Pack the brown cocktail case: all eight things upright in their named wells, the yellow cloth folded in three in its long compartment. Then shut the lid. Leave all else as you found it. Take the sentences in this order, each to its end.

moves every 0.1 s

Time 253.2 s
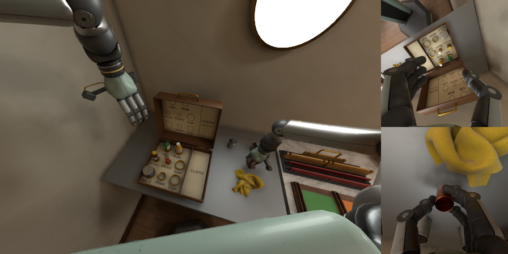C548 R597680336500600500401500484028t500477644i523504646m500523647r477504645e633565289 L450579337500600500431500573073t500546645i523456646m500455647r477456646e404494277 E492548

Ri500487493m500480493r500489495
Rt500526488i500493497m500473490
Ri500499501m500469489r500494499
Rt500523489m500468488
Ri500499500r500495498
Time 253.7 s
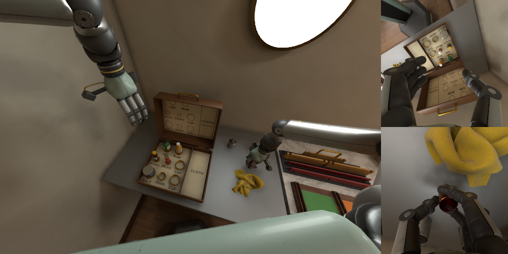C548 R597680337500600500401500484027t500482642i523496643m500527647r477499643e633565289 L450579337500600500431500573073t500546645i523456646m500455647r477456646e404494277 E492548

hold
hold
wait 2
Rm500468487r500497498e500507498
R498493498i500500501
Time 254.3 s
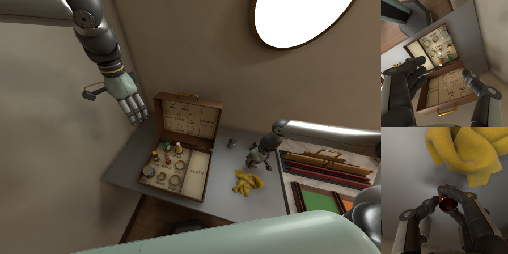C548 R597680336500600500401500484027t500482642i523496642m500527647r477499643e633566288 L450579337500600500431500573073t500546645i523456646m500455647r477456646e404494277 E492548

R497482498
R489471499501501500500
R475467496500502501500t500524488m500467486r500497499
R462471495500502501500
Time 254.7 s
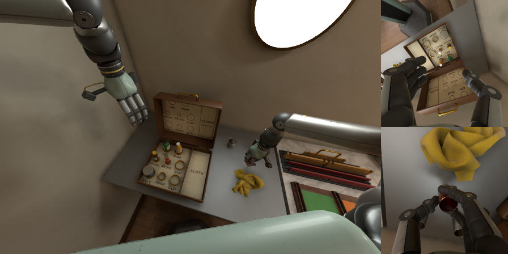C548 R590668336499600500401499486027t500482642i523497643m500527647r477499643e634564287 L450579337500600500431500573073t500546645i523456646m500455647r477456646e404494277 E492548

R452484493500502500500
R447494493499503500500
R446498493499503501500
R446498493500503501500
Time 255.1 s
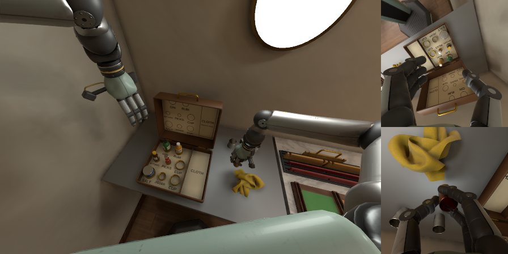C548 R571666334499600500401499489027t500482642i523497643m500527647r477499643e627566297 L450579337500600500431500573073t500546645i523456646m500455647r477456646e404494277 E492548

R447499492500503501500e470507531
R447499492500503501500e468505531
R446499492500503501500m500466485r500498500e465503531
R446499492500503501500e460500531
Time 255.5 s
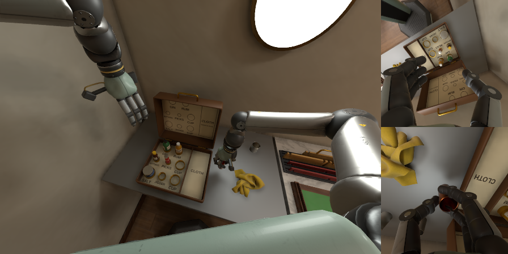C548 R545666331498600500400498494027t500482642i523497643m500527647r477499643e614568310 L450579337500600500431500573073t500546645i523456646m500455647r477456646e404494277 E492548

R447499492500503501500e457500529
R447498493500503502500e454496527
R447499492500503502500i500501501e453497524
R447498493500503501500e452502520
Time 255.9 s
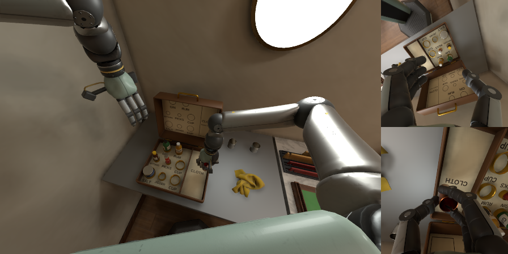C548 R523666328496600500400496499027t500482642i523497644m500527647r477499644e595567321 L450579337500600500431500573073t500546645i523456646m500455647r477456646e405494277 E492548

R448499492500502501500e451510515
R447499492500502501500e453513511
R447499491500503501500
R447498492500503501500
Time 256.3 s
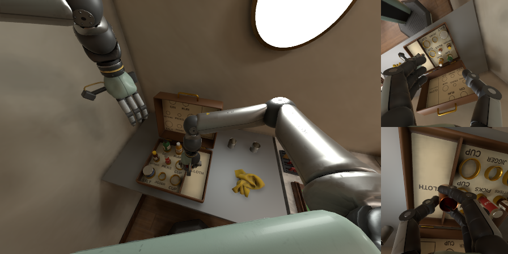C548 R500665325495600500400495503027t500482642i523497644m500527647r477499644e574571327 L450579337500600500431500573073t500546645i523456646m500455647r477456646e405494277 E492548

R448499492500503501500t500524489m500465484r500499500
R449500493500503501500
R448499493501503502500
R450500493501503502500
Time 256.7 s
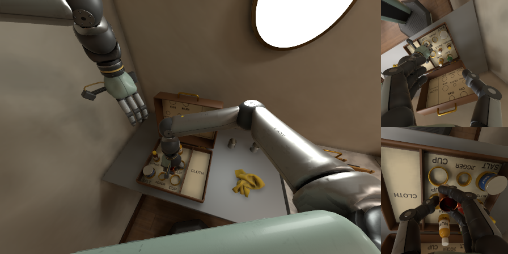C548 R477665323494600500400494508027t500483643i523497644m500527647r477499644e553574327 L450579337500600500431500573073t500546645i523456646m500455647r477456646e405494277 E492548

R456502493500502501500
R466505494500502501500
R478508496i500502501m500464483e476499494
R490508498e485496497
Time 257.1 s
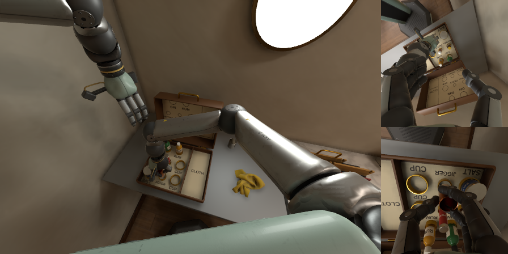C548 R464669321494600500401494510027t500483643i523497644m500527647r477499644e538575324 L450579337500600500431500573073t500546645i523456646m500455647r477456646e405494277 E492548

Re494495500
hold
hold
hold
hold
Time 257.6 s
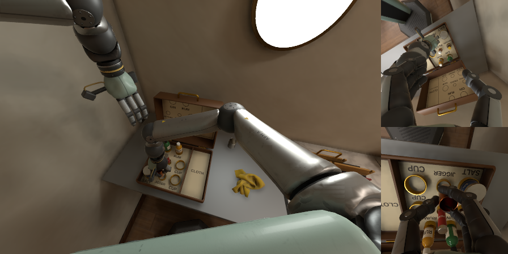C548 R464669321493600501401493510027t500483643i523497644m500527647r477499644e537574324 L450579337500600500431500573073t500546645i523456646m500455647r477456646e405494277 E492548

Ri500503502r500500501
R502500498
hold
R502499499
hold
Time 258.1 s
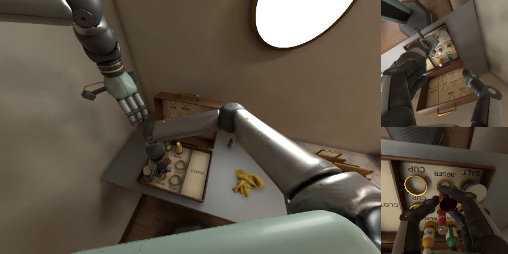C548 R464669321493600501401493510027t500483643i523498645m500527647r477500645e537574324 L450579337500600500431500573073t500546645i523456646m500455647r477456646e405494277 E492548

hold
hold
R502501499
R502504499
R503505500
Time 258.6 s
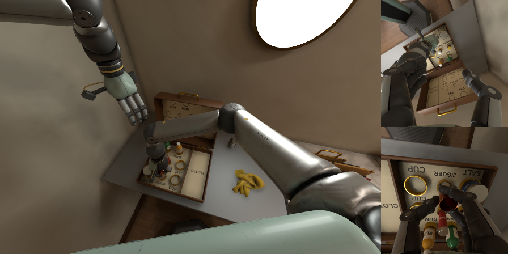C548 R464671321493600500401493510027t500483643i523498645m500527647r477500645e537574324 L450579337500600500431500573073t500546645i523456646m500455647r477456646e405494277 E492548

R502505500
R502504499
R501504499
R501505499
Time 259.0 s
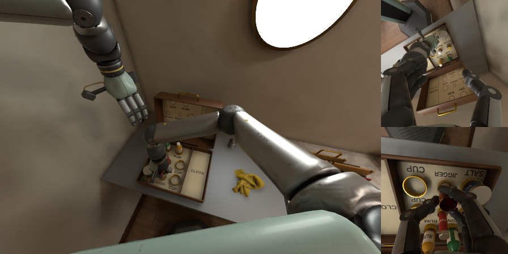C548 R464673321493600500401493510027t500483643i523498645m500527647r477500645e537576324 L450579337500600500431500573073t500546645i523456646m500455647r477456646e405494277 E492548

R501505499
R501505499
R501504499
R501505499t500524488i500504502m500465484
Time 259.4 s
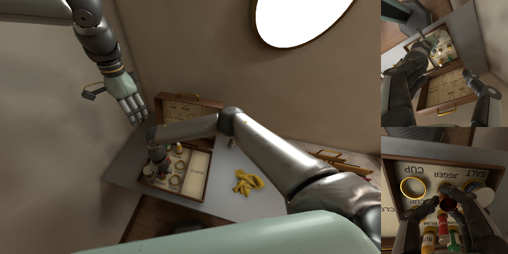C548 R464675321493600501401493510027t500483643i523498645m500527647r477500645e537577323 L450579337500600500431500573073t500546645i523456646m500455647r477456646e405494277 E492548

R501505499
R502505498
R502504499
R502504499
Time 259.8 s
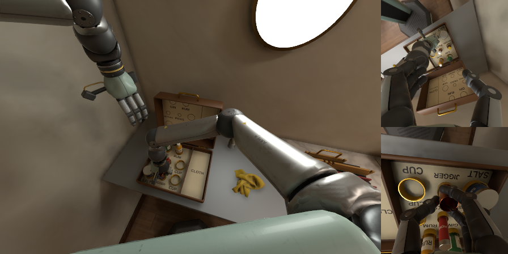C548 R465678321493600501401493510027t500483643i523499645m500528647r477500645e537579323 L450579337500600500431500573073t500546645i523456646m500455647r477456646e405494277 E492548

R501503499
hold
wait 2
Rt500513494i500501500m500479493r500501500
Rt500501500i500501500m500498500r500500501
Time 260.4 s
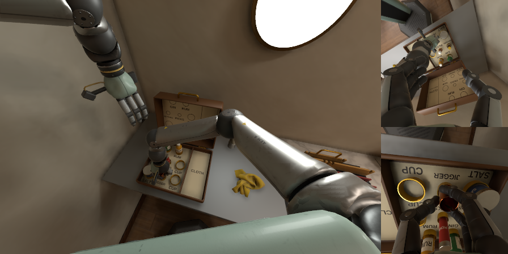C548 R464678321493600501401493510027t500483643i523499645m500528647r477500645e537579323 L450579337500600500431500573073t500546645i523456646m500455647r477456646e405494277 E492548

Rt500499500m500501500r500501500
hold
Rt500500499i500502501r500502500
Rt500499500i500503501m500500499
Rt500496500i500507501m500504500r500507501
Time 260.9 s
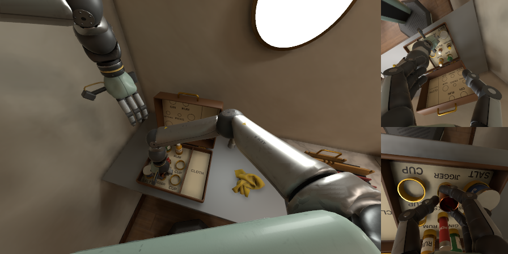C548 R465678321493600501401493510032t500481643i523499645m500531647r477500644e537579323 L450579337500600500431500573073t500546645i523456646m500455647r477456646e405494277 E492548

Rt500489501i500515501m500507499r500516501
Rt500486502i500524501m500510499r500521501
Rt500485501i500532500m500512499r500529501
Rt500486501i500538499m500513499r500535500
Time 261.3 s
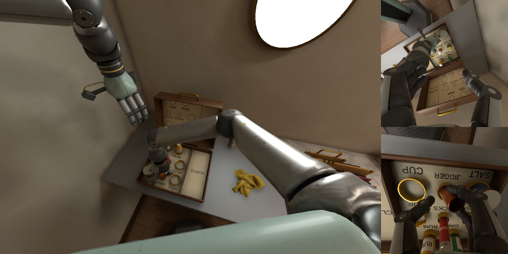C548 R465679321493600501401493510056t500469644i523517645m500543647r477517645e537579323 L450579337500600500431500573073t500546645i523456646m500455647r477456646e405494277 E492548

Rt500486501i500537498m500513499r500537498
Rt500486501i500532497m500512499r500533497
Rt500487500i500510501m500508500r500511501
Rt500487500i500500503m500512500
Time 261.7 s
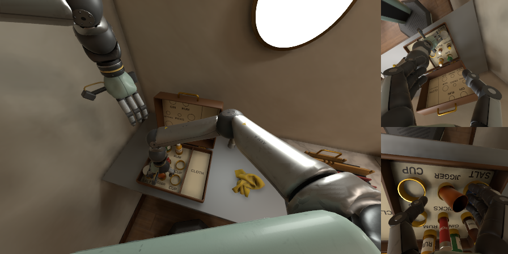C548 R465678321493600501401493510082t500454645i523555643m500554646r477552644e537579323 L450579337500600500431500573073t500546645i523456646m500455647r477456646e405494277 E492548

Rm500512499r500499503
Rt500495500m500511499
Rm500510499r500499501
R501494500t500501500m500510499
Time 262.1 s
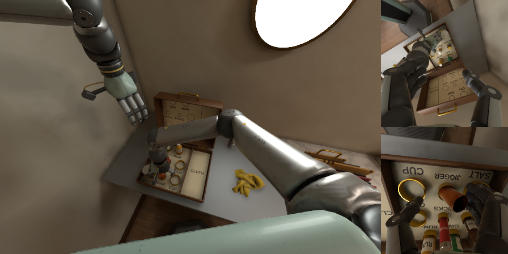C548 R465678321493600500401493510095t500446645i523551646m500559647r477551646e537579323 L450579337500600500431500573073t500546645i523456646m500455647r477456646e405494277 E492548

R503483501r500499500
R513475504t500502499m500507498
R530474508500499499500m500502499
R544480511500498499500t500501500m500497500
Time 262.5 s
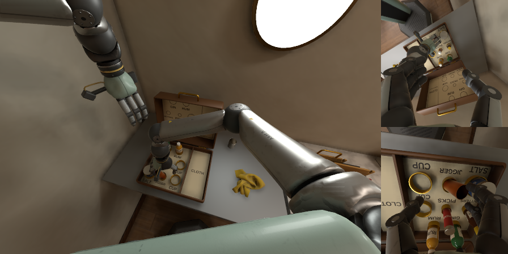C548 R469671322493600501401493510102t500448645i523550646m500567646r477551646e544574326 L450579337500600500431500573073t500546645i523456646m500455647r477456646e405494277 E492548

R551490513500497499500m500493501
R553496515500496499500m500492501e546491505
R553499515500497499500m500493501e546492502
R551500514500497499500m500495500e546493499
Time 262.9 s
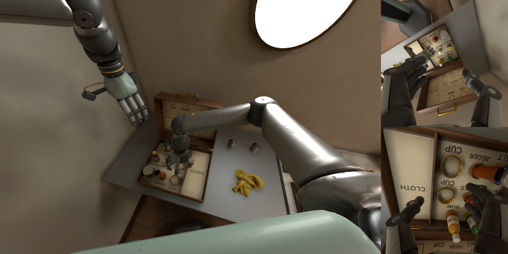C548 R492668329494600501400494505094t500448645i523550646m500560647r477551646e564571328 L450579337500600500431500573073t500546645i523456646m500455647r477456646e404494277 E492548

R551500514500497499500m500496500e543492497
R552499514500497499500m500497500
R552500514500497499500m500497500
R553499515500497499500m500497500
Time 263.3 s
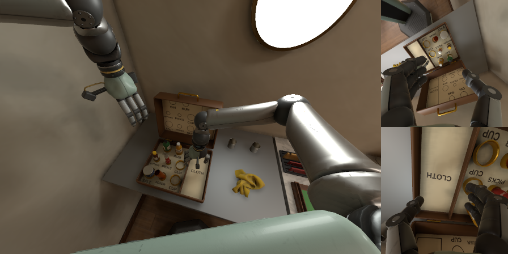C548 R515668335495600500400495500090t500448645i523550646m500556647r477551646e584568325 L450579337500600500431500573073t500546645i523456646m500455647r477456646e405494277 E492548

R553499515500497498500m500497500
R552500514500497498500m500497500
R551500514500497499500m500497500
R550499515500497499500m500497500e531490485
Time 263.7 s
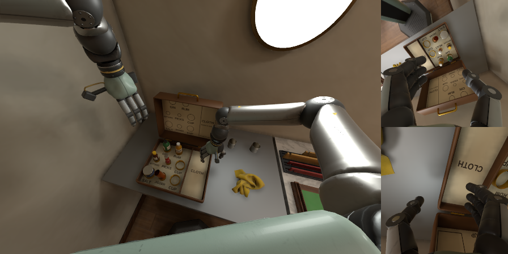C548 R537668342497600500400497495087t500448645i523550646m500552646r477551646e601565319 L450579337500600500431500573073t500546645i523456646m500455647r477456646e404494277 E492548

R550499519500497499500
R548499524500497499500
R543499529500497499500
R538499535501497498500
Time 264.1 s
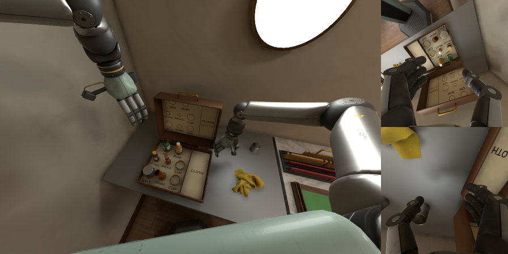C548 R557667352498600499400498490085t500448645i523550646m500551646r477551646e611562313 L450579337500600500431500573073t500546645i523456646m500455647r477456646e404494277 E492548

R534499540501497498500
R529499541500497499500
R525499537500497499500
R520499529501497499500e485497510
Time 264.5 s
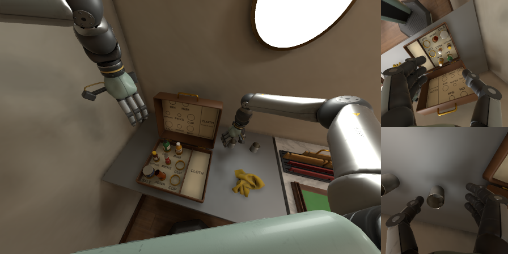C548 R570668367499600499401499487085t500448645i523550646m500550646r477551646e608561315 L450579337500600500431500573073t500546645i523456646m500455647r477456646e404494277 E492548

R514498521
R508498513
R504499505
hold
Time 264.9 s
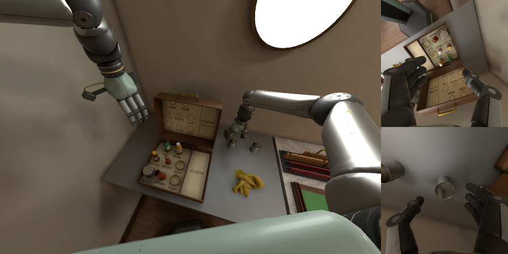C548 R575668376499600500401499485085t500448645i523550646m500550646r477551646e605561317 L450579337500600500431500573073t500546645i523456646m500455647r477456646e404494277 E492548

hold
R499499498500500499500
hold
R499503498t500502500i500496500m500496500r500497500
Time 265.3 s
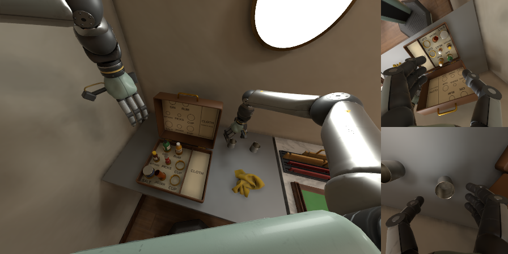C548 R575668376500600500401500484085t500448645i523550646m500550646r477551646e604561317 L450579337500600500431500573073t500546645i523456646m500455647r477456646e404494277 E492548

R499511497500499500500t500504500i500494500m500495500r500495500
R499518496t500504500m500495500r500495500
R500521497t500504500i500494500m500495500r500495500
R499521498i500495500m500495500r500495500
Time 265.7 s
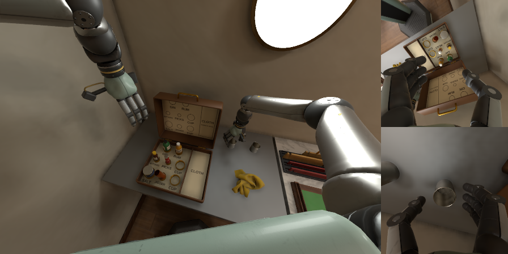C548 R575676375500600500401500484075t500451645i523543646m500544646r477545646e603565318 L450579337500600500431500573073t500546645i523456646m500455647r477456646e404494277 E492548

R499517498t500503500i500495500m500495500r500495500
R499510498t500503500i500495500m500495500r500495500
Rt500504500i500495500m500495500r500495500
Rt500504500i500495500m500495500r500495500
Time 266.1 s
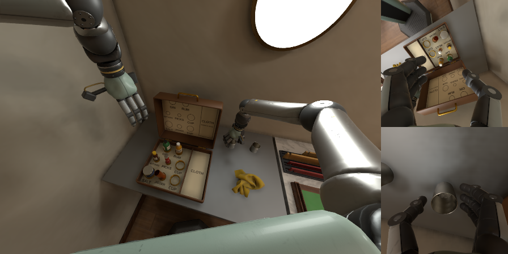C548 R575680375500600500401500484066t500455645i523538646m500539646r477539646e601568318 L450579337500600500431500573073t500546645i523456646m500455647r477456646e404494277 E492548

Rt500504500i500495500m500495500r500495500
Rt500505500i500495500m500495500r500495500
Rt500505500i500495500m500495500r500495500
Rt500505500i500495500m500495500r500495500
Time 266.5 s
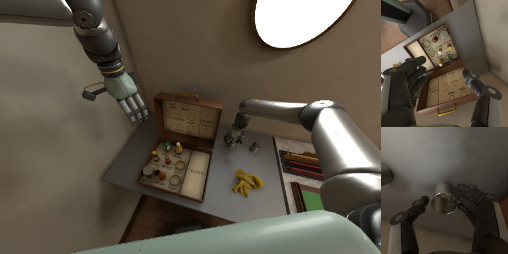C548 R575680375500600500401500484056t500459645i523532646m500533646r477534647e601568318 L450579337500600500431500573073t500546645i523456646m500455647r477456646e404494277 E492548

Rt500505500i500495500m500495500r500495500
Rt500505500i500495500m500495500r500495500
Rt500505500i500495500m500495500r500495500
Rt500505500i500495500m500495500r500495500
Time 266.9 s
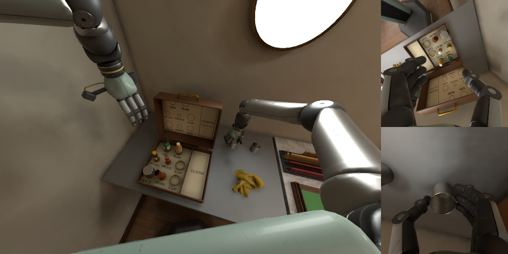C548 R575680375500600500401500484046t500464645i523527646m500529647r477528647e601568318 L450579337500600500431500573073t500546645i523456646m500455647r477456646e404494277 E492548

Rt500501500i500495500m500499500r500495500
Ri500495500m500501500r500495500
Ri500496500r500495500
Ri500496500r500495500
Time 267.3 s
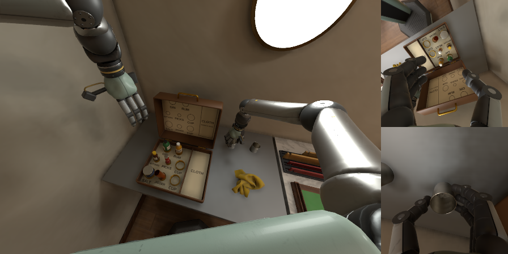C548 R575680375500600500401500484047t500464645i523521646m500530647r477522647e601568318 L450579337500600500431500573073t500546645i523456646m500455647r477456646e404494277 E492548

Ri500496500m500499500r500495500
Ri500496500r500495500
Ri500496500r500500499
Ri500496501r500501500
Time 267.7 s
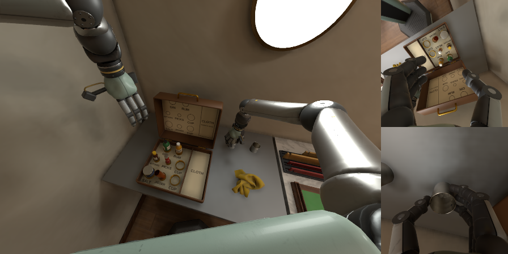C548 R575680375500600500401500484047t500464645i523517646m500529647r477520647e601568318 L450579337500600500431500573073t500546645i523456646m500455647r477456646e404494277 E492548

Ri500496501
Ri500498500
Rt500512498i500495498m500494499r500495499
Rt500523494i500490495m500488497r500489496
R499499499t500531490i500486494m500484496r500485495
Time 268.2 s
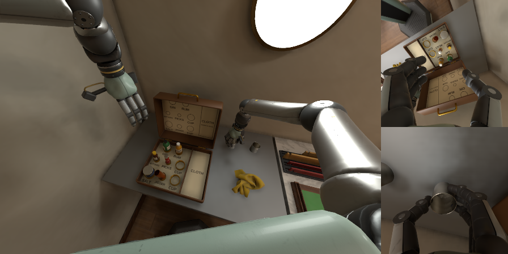C548 R575680375500600500401500484043t500467645i523514646m500528647r477519646e601568318 L450579337500600500431500573073t500546645i523456646m500455647r477456646e404494277 E492548

R498499499t500524493i500489496m500487497r500488496
Ri500488496m500485497r500487496
hold
Rm500485496
R500497498
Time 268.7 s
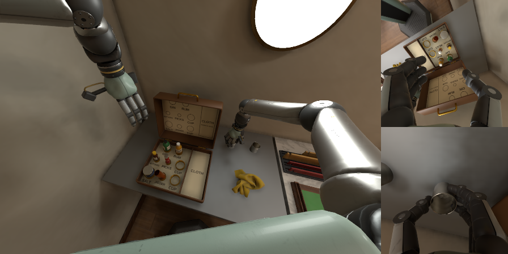C548 R575680375500600500401500484043t500467645i523514647m500528647r477519646e601568318 L450579337500600500431500573073t500546645i523456646m500455647r477456646e404494277 E492548

R499487497
R497475495500499499500
R490467484500497499500
R482467471500495500500
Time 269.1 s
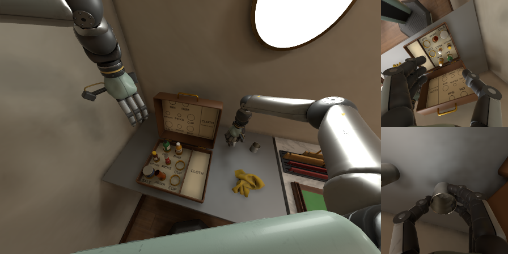C548 R573672372501600500402501481043t500467645i523514647m500528647r477519646e605563316 L450579337500600500431500573073t500546645i523456646m500455647r477456646e404494276 E492548

R477477460500494501500t500525492i500488495m500485496r500486496e516486492
R473489454500493501500t500528490i500486494m500483495r500484495
R470497453499492500500t500531488i500484493m500481494r500483494
R468499454499492500500
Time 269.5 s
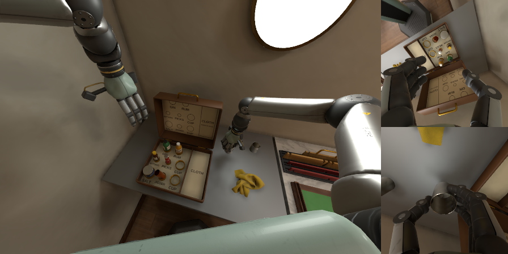C548 R562666354500600500404500471042t500468645i523514646m500528647r477519647e611559313 L450579337500600500431500573073t500546645i523456646m500455647r477456646e404494277 E492548

R462499460499492501500t500525492i500488495m500485496r500486495
R456499468500492501500t500523493i500489495r500487495
R450499477500491501500e469504519
R447499486499492500500e459503523
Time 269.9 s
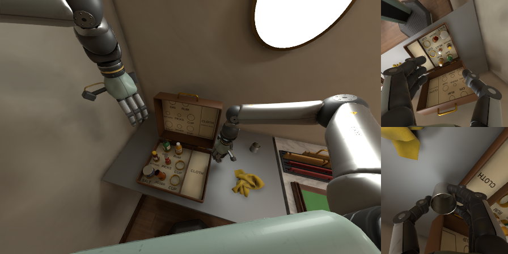C548 R544666341499600500409500460042t500467645i523514646m500528647r477519647e605561317 L450579337500600500431500573073t500546645i523456646m500455647r477456646e404494277 E492548

R445499493499492500500e454502523
R444499496499492501500
R444498496500492501500
R445499496500492501500
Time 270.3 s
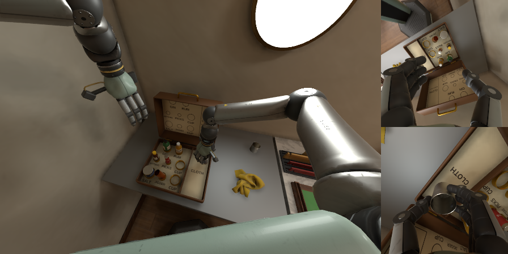C548 R523665339499600499413499450042t500467645i523514646m500528647r477519647e585562326 L450579337500600500431500573073t500546645i523456646m500455647r477456646e405494277 E492548

R446499496500493501500
R446499496500493501500
R450501496500493501500
R457504497500494500500e456502501
